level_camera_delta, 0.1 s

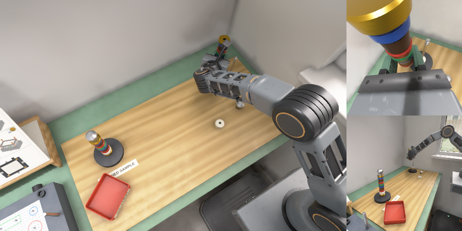R 174 699 575, 40 40 83, 90 -1 -43, 37. Base. Camera 1717, -1 91 42, 100 1 0

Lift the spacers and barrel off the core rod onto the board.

R481543498501500500492 B500500500
